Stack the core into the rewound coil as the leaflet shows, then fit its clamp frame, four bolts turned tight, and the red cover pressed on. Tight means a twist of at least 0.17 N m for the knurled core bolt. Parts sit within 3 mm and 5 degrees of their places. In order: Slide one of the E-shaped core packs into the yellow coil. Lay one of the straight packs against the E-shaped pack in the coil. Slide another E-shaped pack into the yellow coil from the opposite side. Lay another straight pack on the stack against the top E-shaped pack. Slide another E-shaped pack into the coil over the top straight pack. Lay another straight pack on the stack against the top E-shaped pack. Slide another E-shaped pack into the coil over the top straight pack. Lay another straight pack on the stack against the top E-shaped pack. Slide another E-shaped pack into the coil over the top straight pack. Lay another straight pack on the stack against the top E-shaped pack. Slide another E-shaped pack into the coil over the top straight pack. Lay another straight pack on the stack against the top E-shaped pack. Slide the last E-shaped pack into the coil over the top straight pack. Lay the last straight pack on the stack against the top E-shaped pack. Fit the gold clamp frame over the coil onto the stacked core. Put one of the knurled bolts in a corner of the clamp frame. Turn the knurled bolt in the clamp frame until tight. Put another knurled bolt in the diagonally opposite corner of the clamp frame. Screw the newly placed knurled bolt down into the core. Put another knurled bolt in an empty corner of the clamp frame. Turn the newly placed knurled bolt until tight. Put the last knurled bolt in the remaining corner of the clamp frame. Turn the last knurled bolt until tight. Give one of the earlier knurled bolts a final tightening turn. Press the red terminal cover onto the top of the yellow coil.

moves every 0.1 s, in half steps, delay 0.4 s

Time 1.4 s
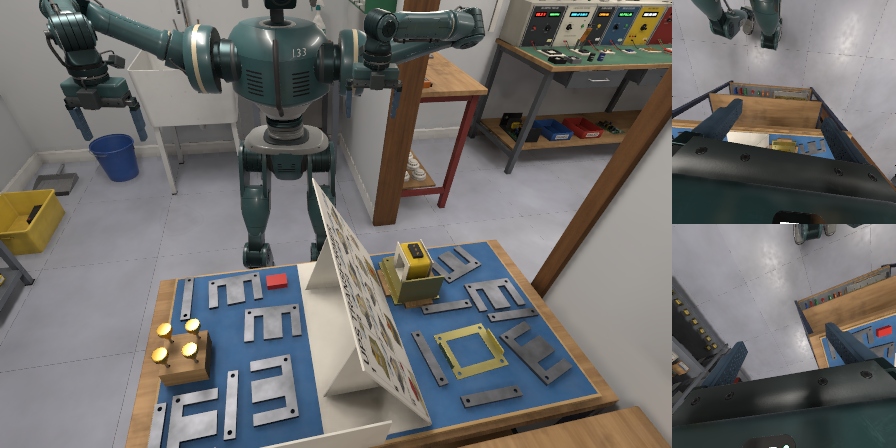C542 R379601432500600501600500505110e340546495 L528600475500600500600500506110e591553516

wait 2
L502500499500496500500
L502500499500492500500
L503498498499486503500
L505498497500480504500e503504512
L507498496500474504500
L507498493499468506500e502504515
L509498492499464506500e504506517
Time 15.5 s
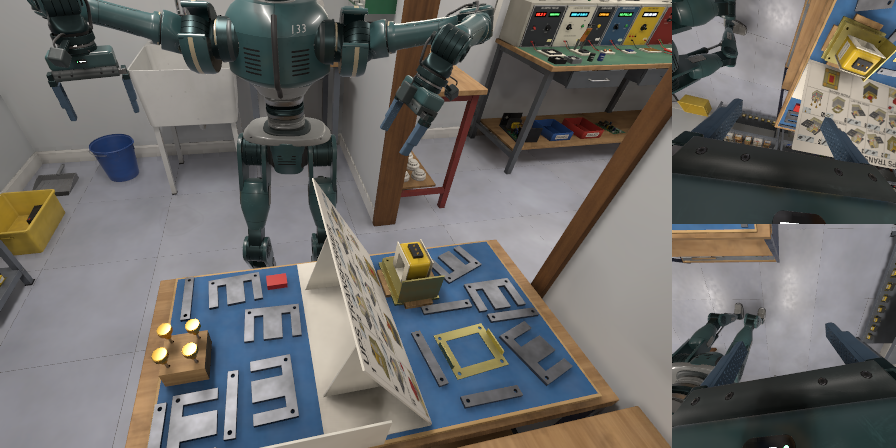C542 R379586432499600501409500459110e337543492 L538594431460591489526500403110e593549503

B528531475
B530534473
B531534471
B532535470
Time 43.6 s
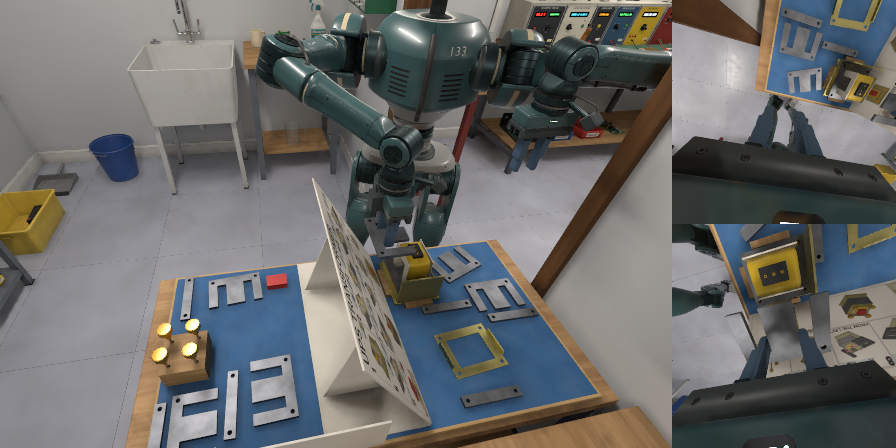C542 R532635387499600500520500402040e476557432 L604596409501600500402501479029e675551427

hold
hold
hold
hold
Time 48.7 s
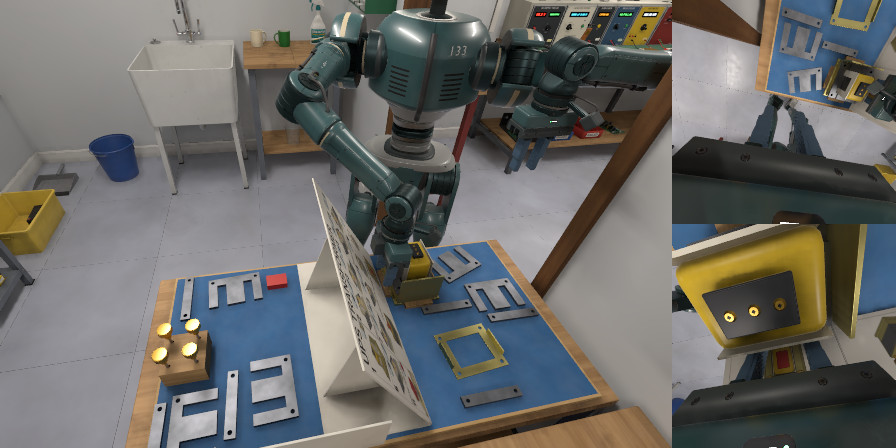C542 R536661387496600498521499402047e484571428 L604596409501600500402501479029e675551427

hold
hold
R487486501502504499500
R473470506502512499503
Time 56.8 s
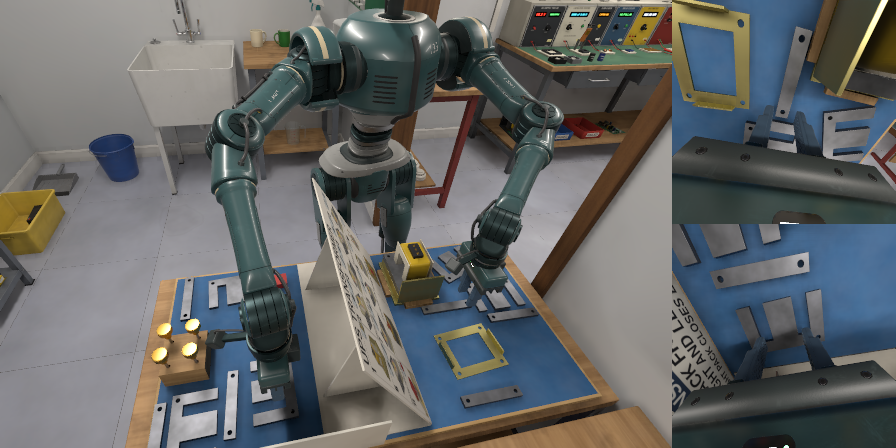C542 R480661323499600500476500597050e459574388 L583661372501600500480500598029e617584435

L500508500
L498520501502498499500
L498528501
L498528501
L500522500
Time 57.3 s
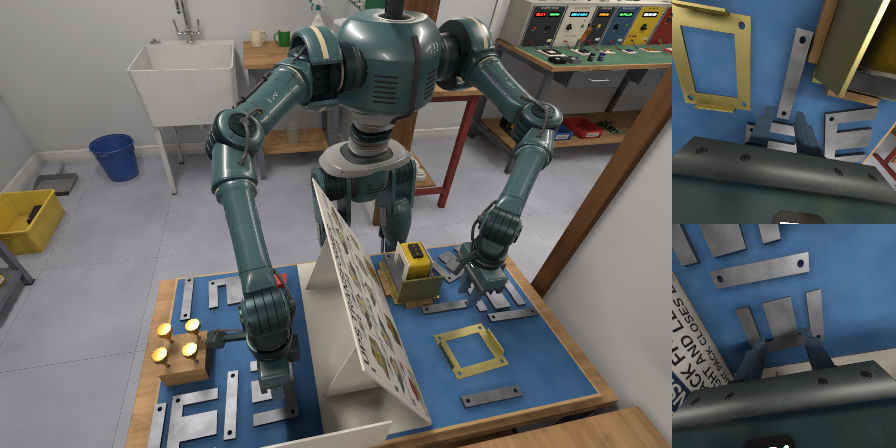C542 R480661323499600500476500597050e459574388 L583661372500600500480500598029e617584435

L500514500
L500508500
hold
hold
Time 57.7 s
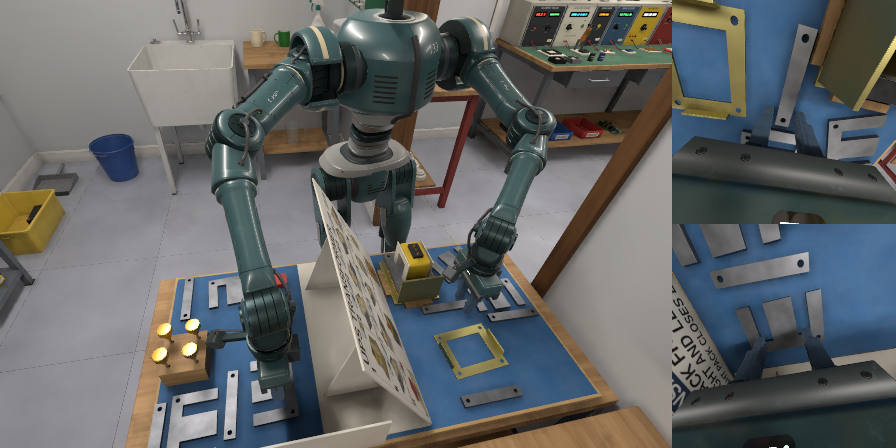C542 R480661323499600500476500597050e459574388 L583667372501600501479499598029e614587435

L500500500500500500479
hold
hold
hold
hold
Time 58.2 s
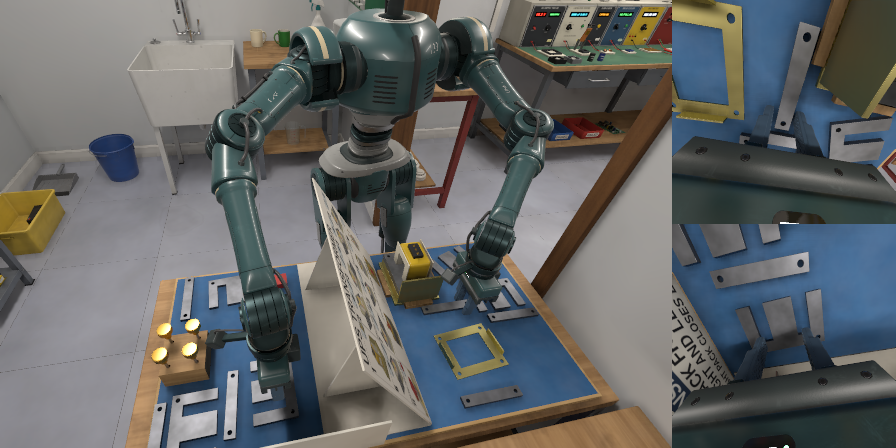C542 R480661323499600500476500597050e459574388 L583668372501600501479499598029e614588435

hold
L499474498
L498448497
L492428488500498500500
L486422485500492500500
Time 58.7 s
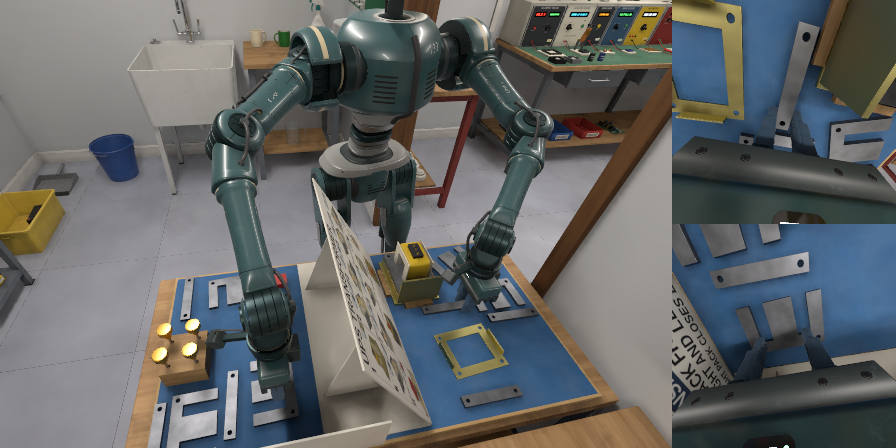C542 R480661323499600500476500597050e459574388 L583668372501600501479499598019e614588435

L487434499500476500500
L491450520500460500500
L495460541501438502500
L498462556501418502500
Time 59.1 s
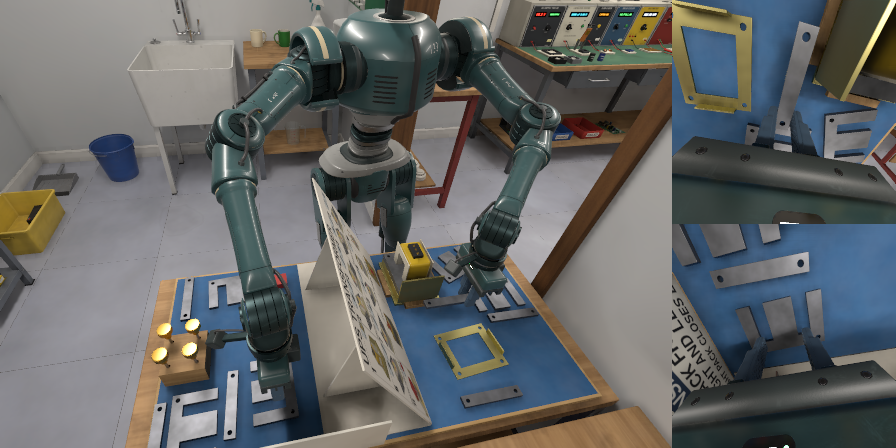C542 R480661323499600500476500597050e459574388 L582657371501600501478500597019e615581434

L499474565501410502500
L495488567501406502500e543482520
L496508564503406501500
L496526564503406501500
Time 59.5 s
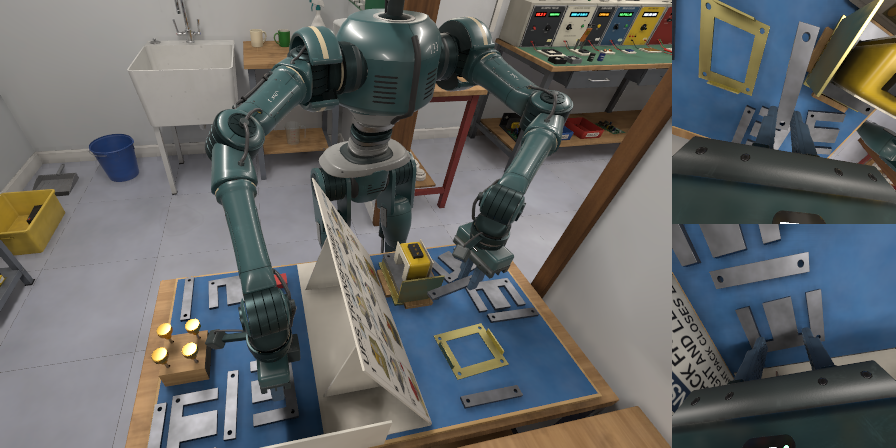C542 R480661323499600500476500597050e459574388 L580646376501600500444500583019e624575436

L494536561501418502500
R500500500 L488534555500432500500
L464530556502450499500
L442526558502468499500
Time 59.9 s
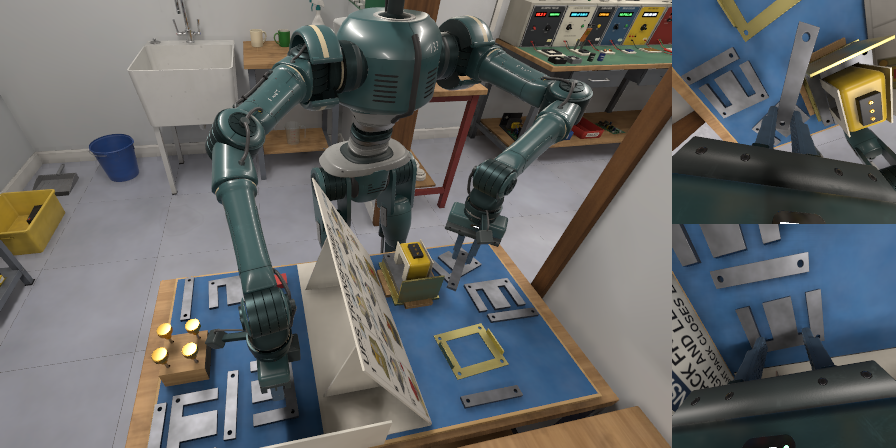C542 R480661323499600500476500597050e460574388 L579645390501600501404501528019e632573441

L433518552500486500500
L440512543
L456506528
L476502515
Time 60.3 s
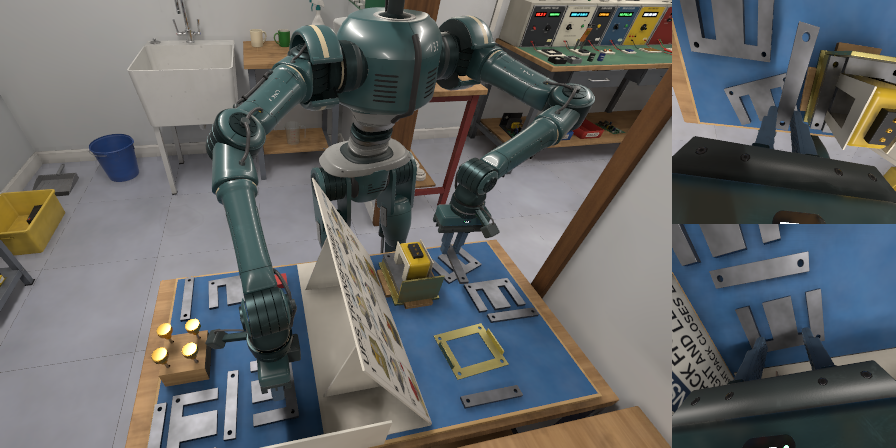C542 R480661323499600500476500597050e460574388 L574652403501600501401501483019e633577442

L490500506
hold
L500500500
hold
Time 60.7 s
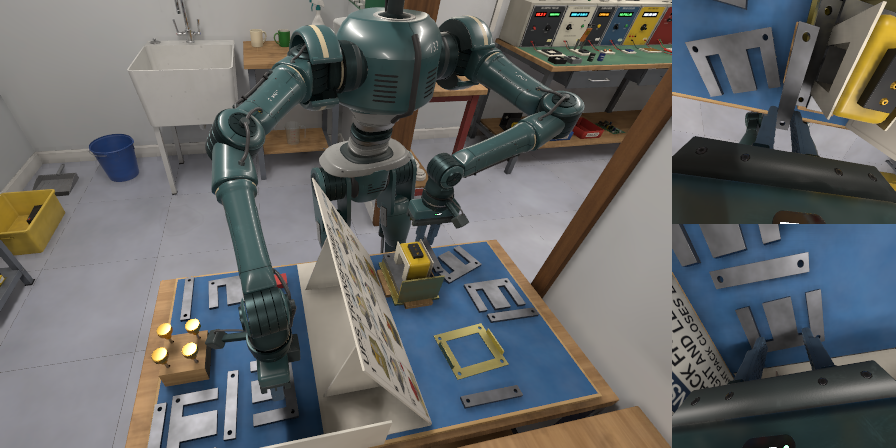C542 R480661323499600500476500597050e460574388 L563655410501600501402501480019e628580440

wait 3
L494504494500498500500
L487508491499496498500
L486510492
L488512493
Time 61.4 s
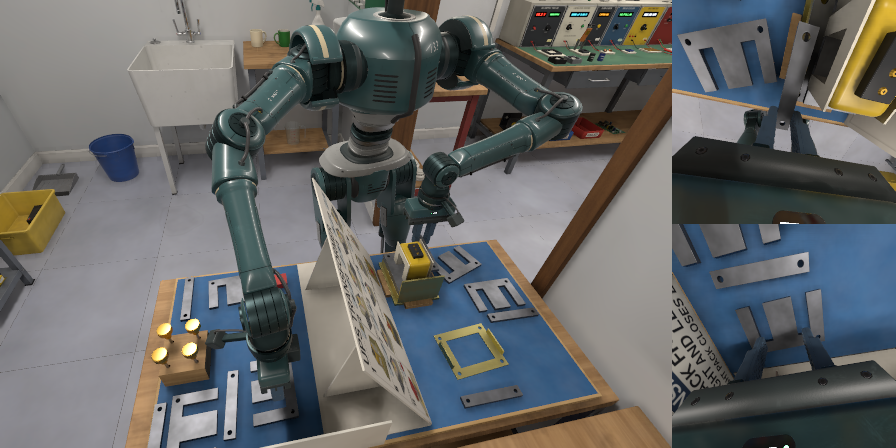C542 R480661323499600500476500597050e460574388 L562655411501600501402501480019e628580439

L494512494498500501500
L496510498
L500506500
hold
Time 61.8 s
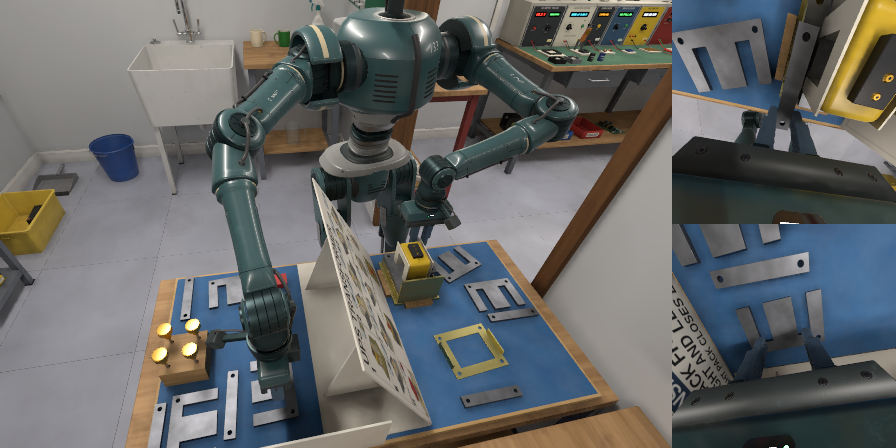C542 R480661323499600500476500597050e460574388 L560657409502600501403502478019e625581438

hold
L500500500500500500510
L500500500500500500507
hold
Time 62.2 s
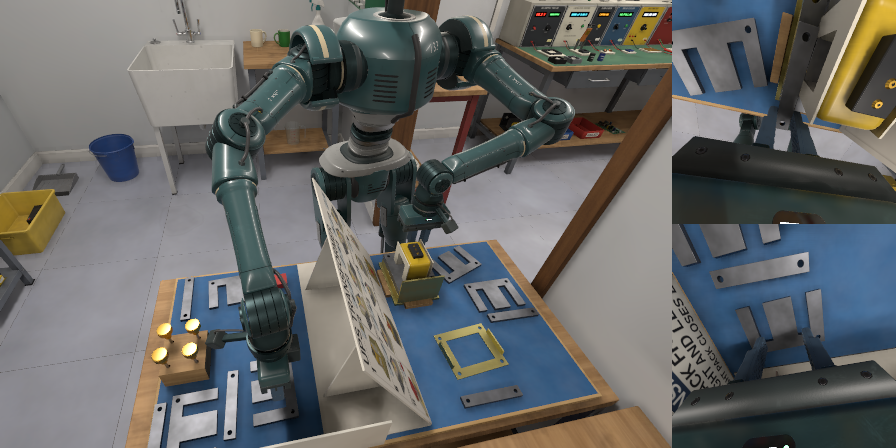C542 R480661323499600500476500597050e460574388 L559659409501600500402501478019e624582438

hold
hold
hold
R500510500 L497500518e502494499
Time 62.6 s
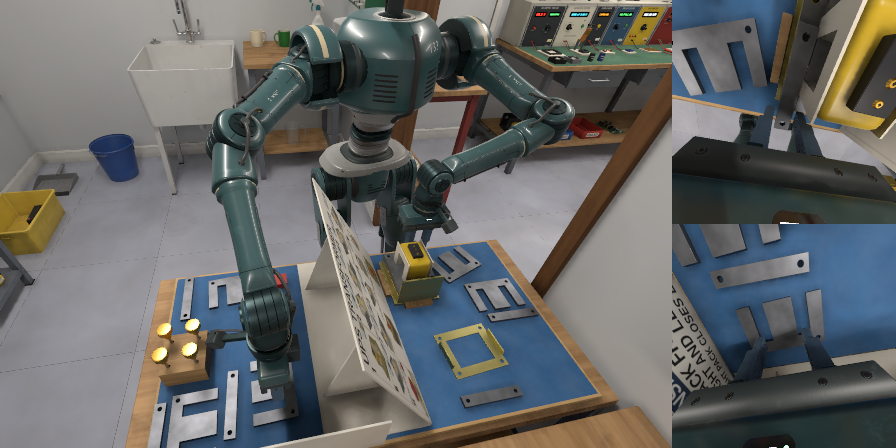C542 R480661323499600500476500597050e460574388 L559659409501600500402501478026e624582438

R500522500 L492498536502502499500
R501528502 L492498543
R501526502 L490500540
R500522500 L482502523
R499516498498500501478 L475504502
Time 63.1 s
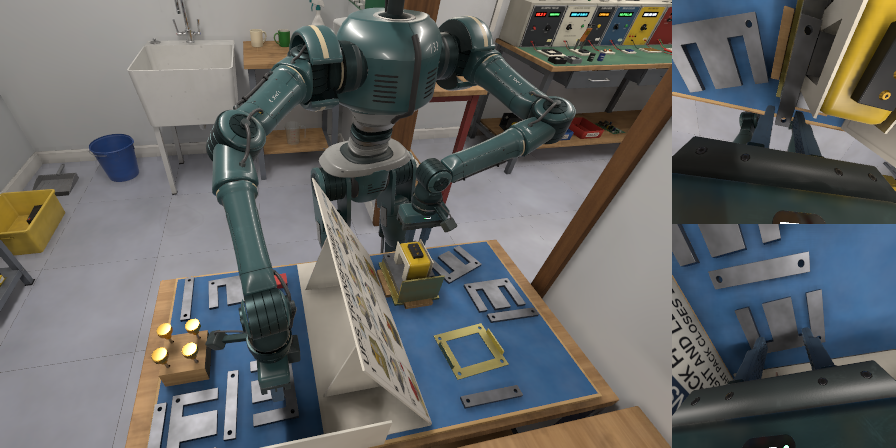C542 R480664323499600500476500597050e460575388 L559659413501600500402501478026e625581438

R499510498 L484504482
L497502473
R500500500 L507500470
L507500470
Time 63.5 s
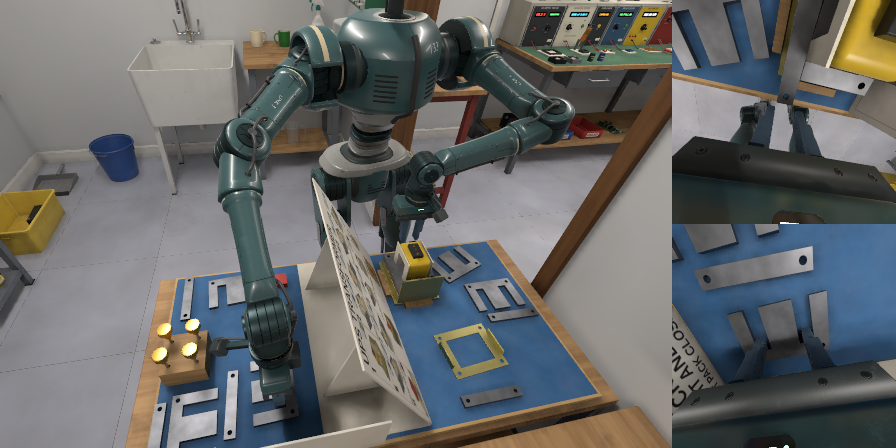C542 R480668323499600500476500597047e462578387 L555659417502600500402502479026e623582437

L506500472498500501500
L505500478
L504500483
L502500489
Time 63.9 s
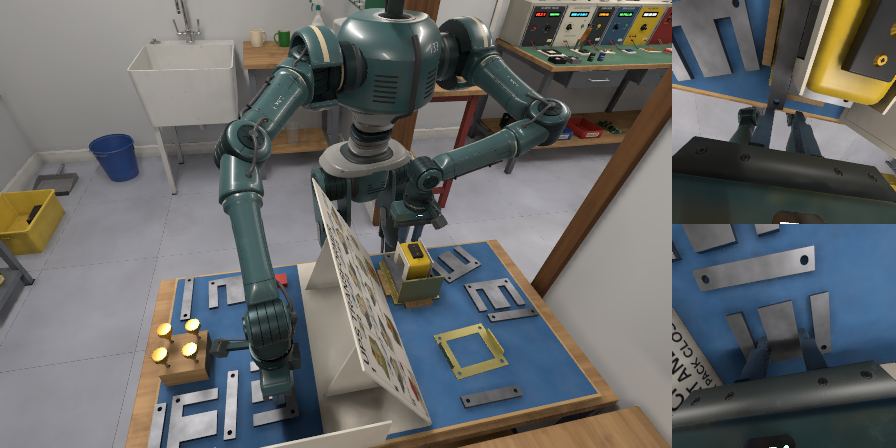C542 R480669323499600500476500597040e462578387 L555659412502600501402502479026e621582437

L501500494
hold
hold
R500476500 L499490510
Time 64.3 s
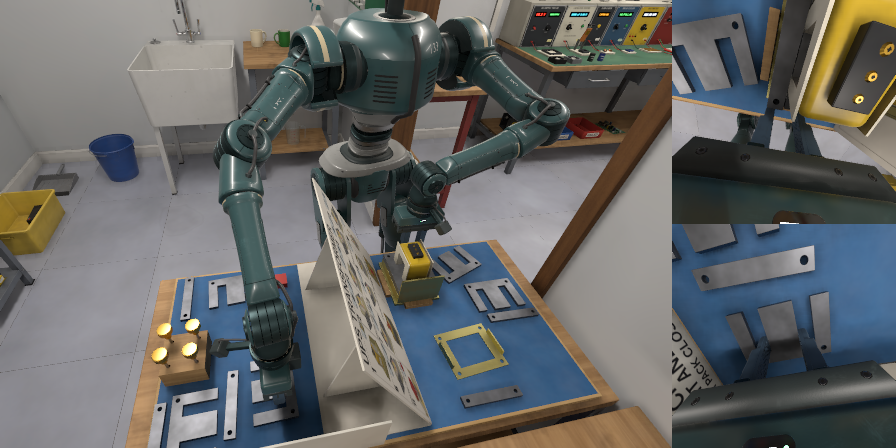C542 R480669323499600500476500597040e462578387 L556659408501600500402501479026e621582437

R499446503 L502482522500500500503
R501408509 L517476530
R505384518 L537474531
R505374523 L557470537
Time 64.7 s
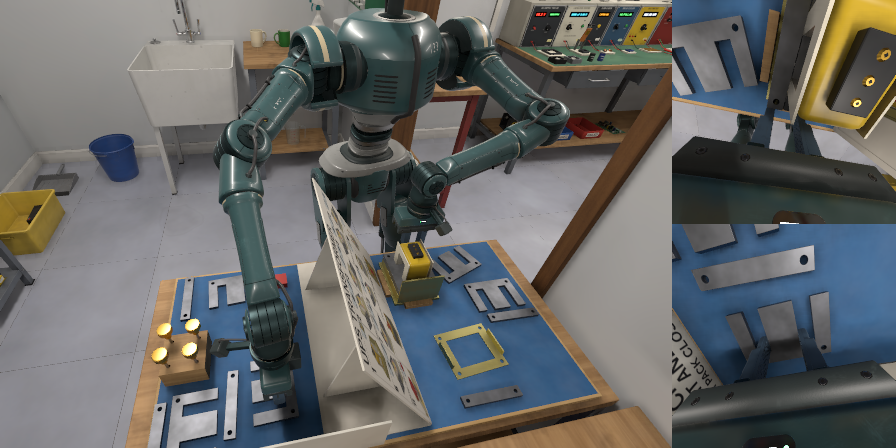C542 R480668323499600500476500597040e461577388 L556659408501600500402501479026e621582437

R503376524 L568470540
R503374524502498499500 L560472535
R504374526e471450525 L542480525e539476527
R503374524e476452525 L523490514
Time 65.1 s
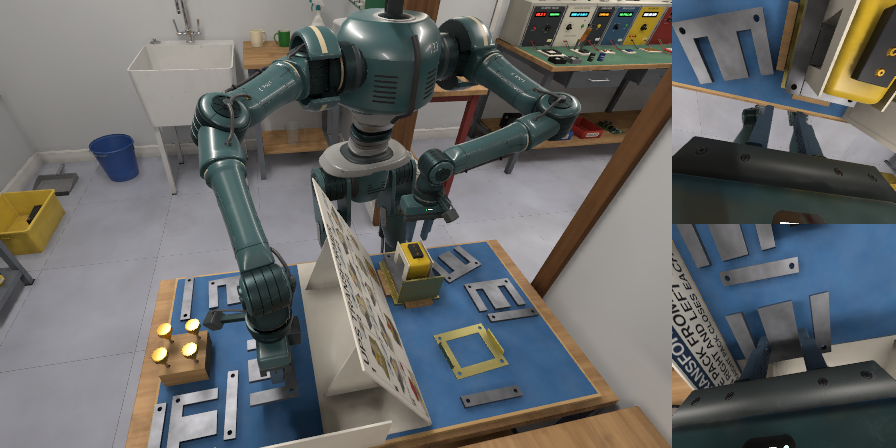C542 R480642327499600499476500597040e451564391 L565652416501600500402501479029e630578441

R503376527e479458523
R508378528e486462519
R515386531e492464517
R532406539e497468514 L500500500
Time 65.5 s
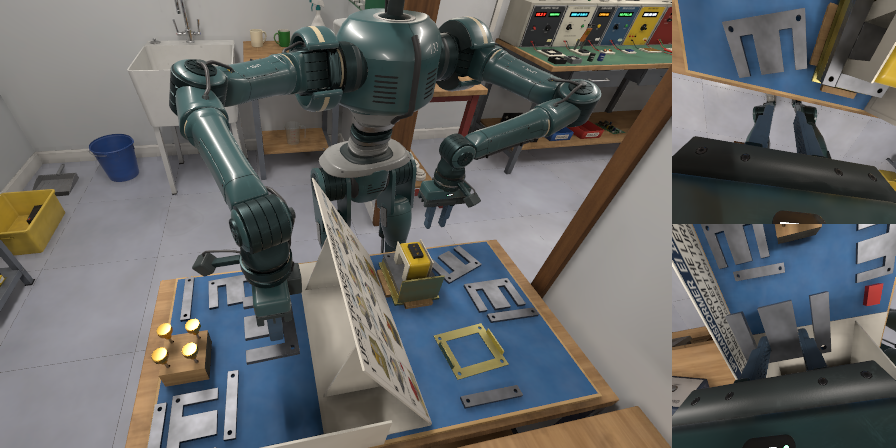C542 R481619332499600499475500597040e444554397 L573648421501600500402501479029e640574447

R549424547e501474509
R567450557e505478504
R583470568e510478501
R594492573e518480495
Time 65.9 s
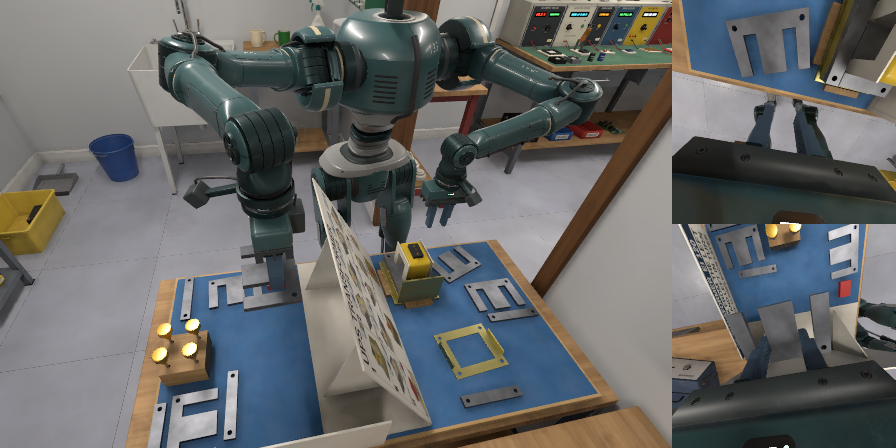C542 R484596338499600499476500597040e442546401 L573649421501600500402501479029e640574446

R596508569e526486488
R596532562e535492480
R597552555e546490475
R588572541
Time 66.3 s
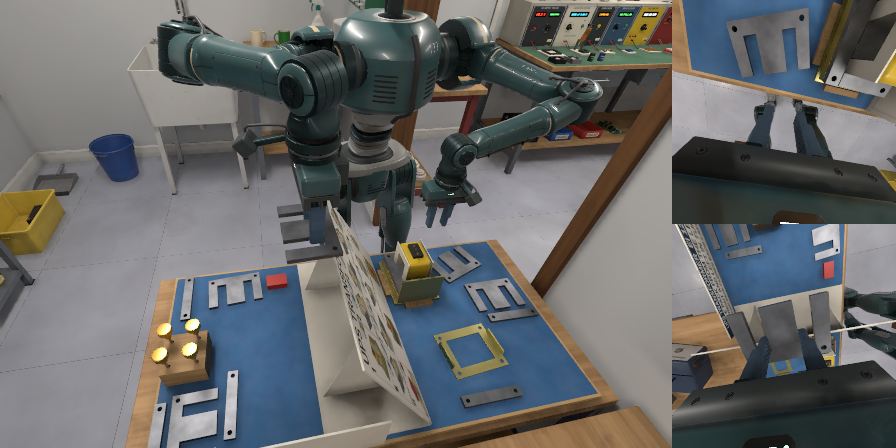C542 R503590354499600499476500597040e444542401 L573649421501600500402501479029e640574446

R580586532
R574596526
R571600521
R568598521
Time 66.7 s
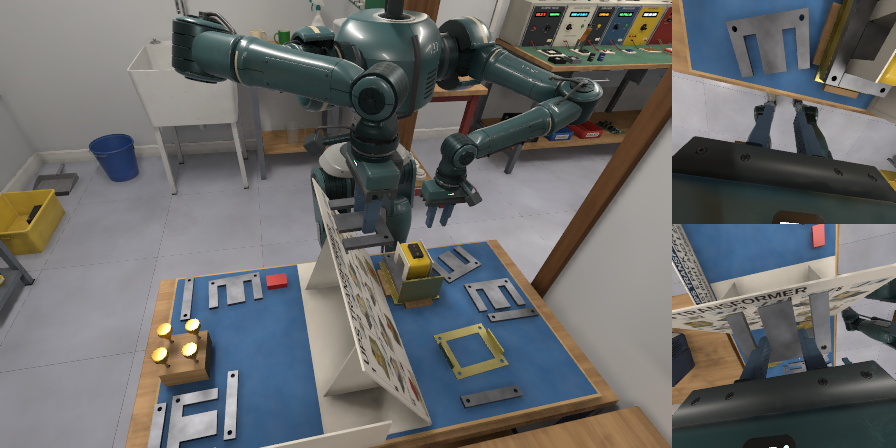C542 R521600364499600499476500597040e453540396 L573648421501600500402501479029e640574446

R565594520
R555576515
R540554510
R520528506
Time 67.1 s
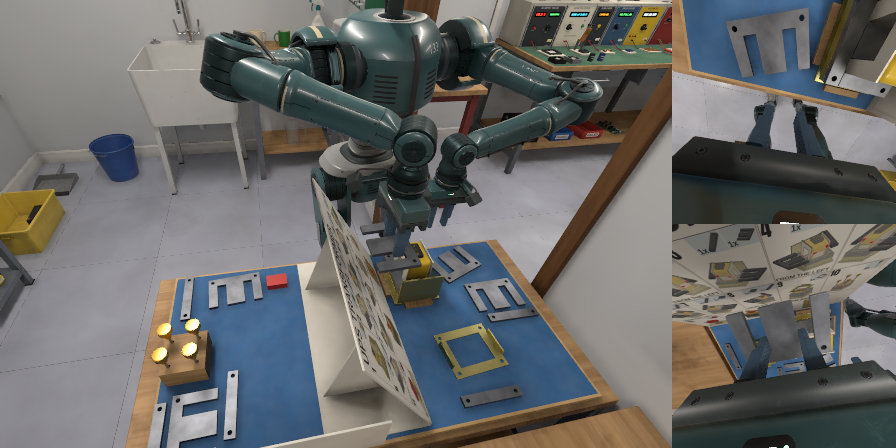C542 R536621369499600500475500597040e466546388 L573648421501600500402501479029e640574446

hold
hold
hold
hold
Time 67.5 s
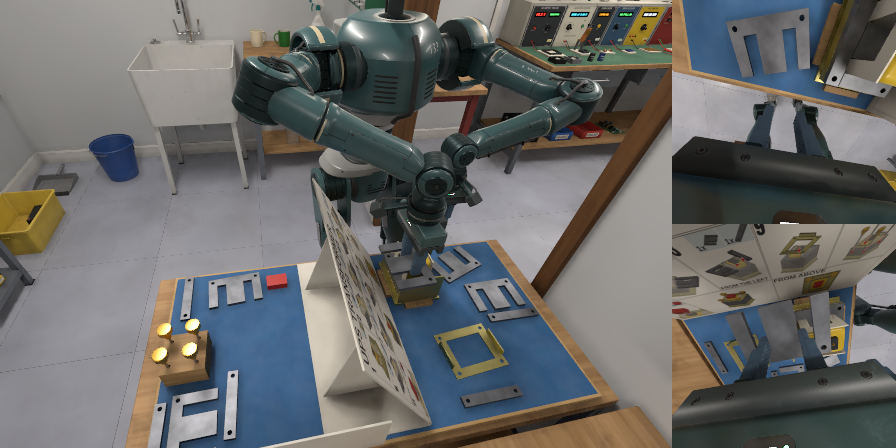C542 R545634372499600500475500597040e476551385 L573649421501600500402501479029e640574446

B500503499
B501507497
B501512494
B502517492
B502521490
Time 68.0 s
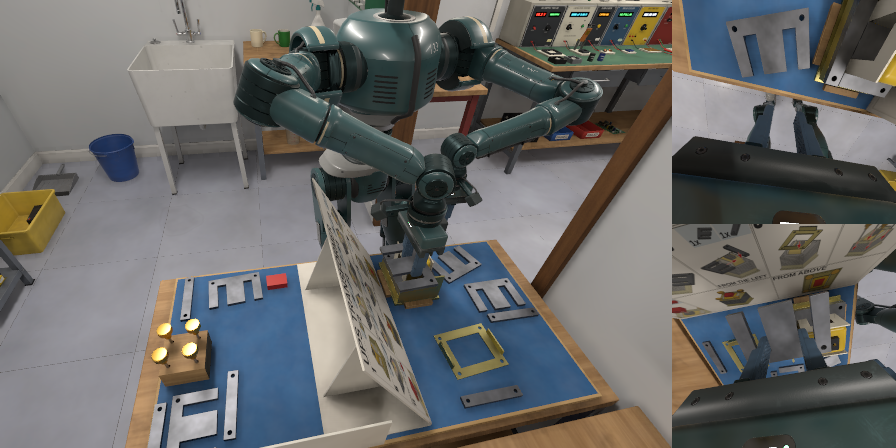C542 R545634372499600500475500597040e476551385 L573648421501600500402501479029e640574447

B503525488
B503528486
B504532485
B504534484
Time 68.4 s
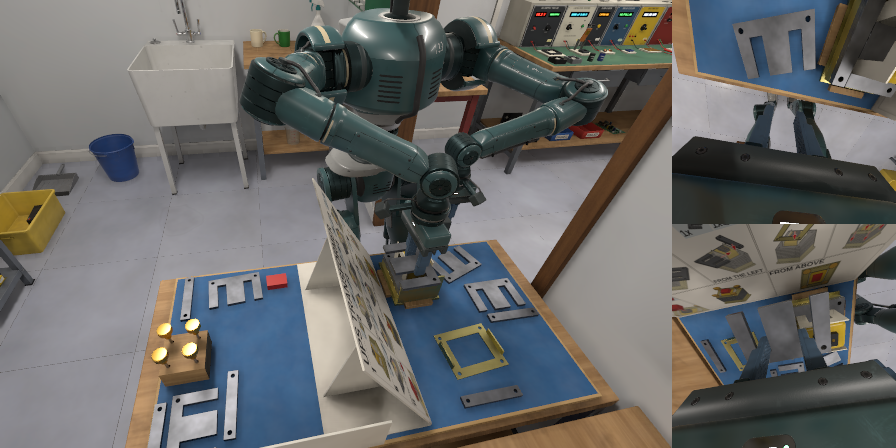C542 R548634374500600500477500597040e480551389 L577648422501600500402501480029e646574446

B504536483
B504536483
B505537482
B505537482
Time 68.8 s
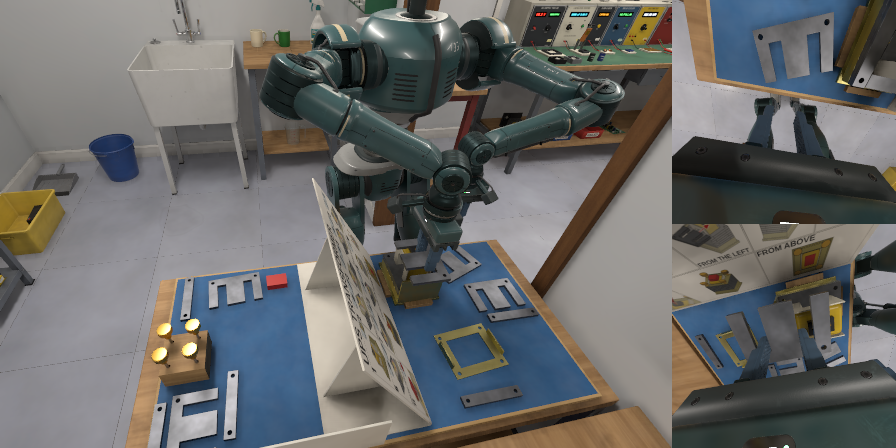C542 R555634377500600500481500598040e488551395 L586648424501600500401501485029e656574445

B504536483
B504535484
B504533484
B503529486
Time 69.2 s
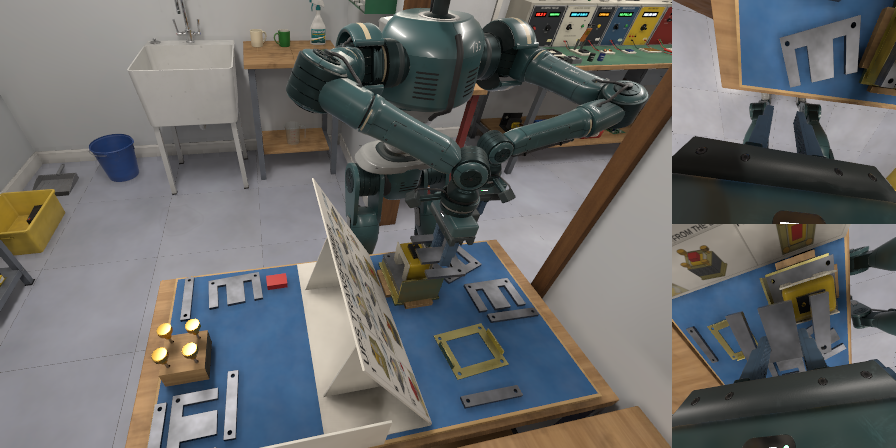C542 R565634381499600500487500599040e498551402 L599648426501600500400501491029e669574443

B503526487
B502523489
B502519491
B501514494
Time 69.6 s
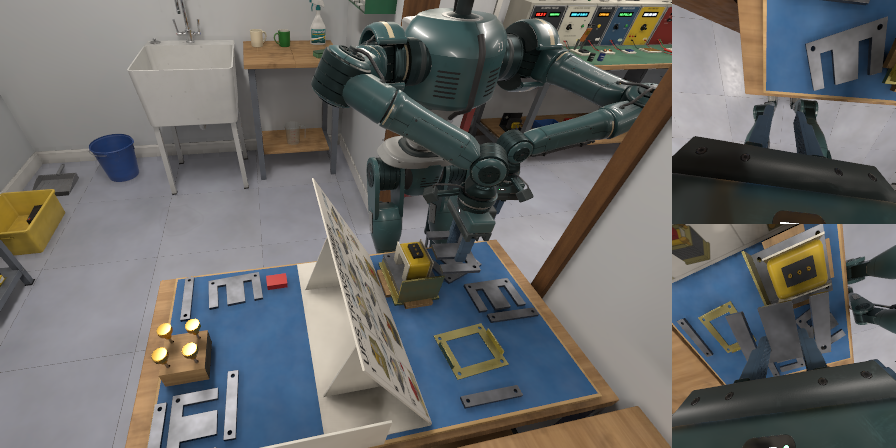C542 R573634384499600500491500600040e508551408 L609648427501600500400501495029e680574441

B501509496
hold
hold
hold
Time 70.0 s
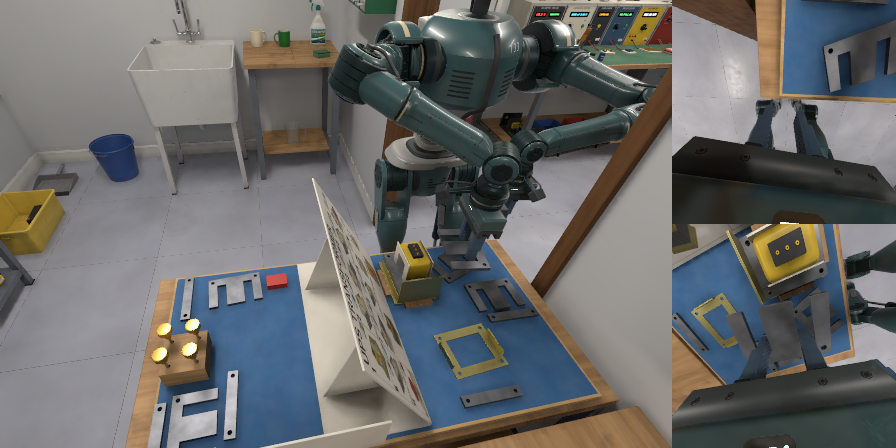C542 R578634385499600500494500600040e513551411 L615648428501600500400501498029e686574440

R500498500
hold
hold
hold
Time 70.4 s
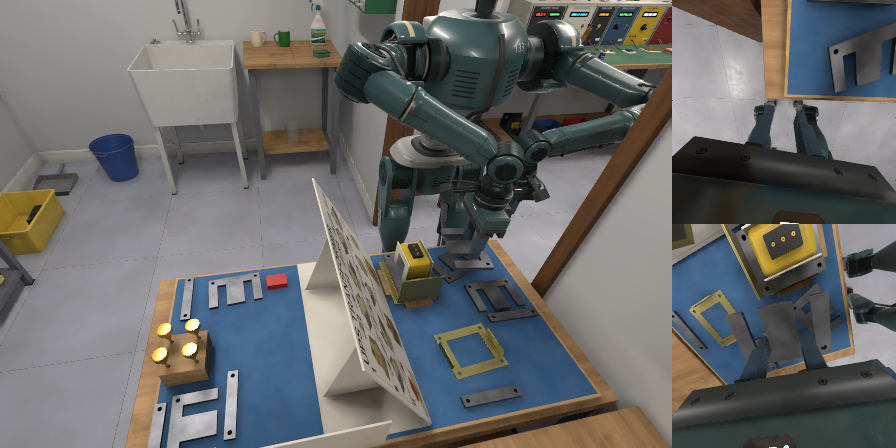C542 R579634385499600500495500600040e514551412 L616648428501600500400501498029e687574440

R499502524500490500500
R497510544500482500500
R497530547500482500500
R498552537500486500500
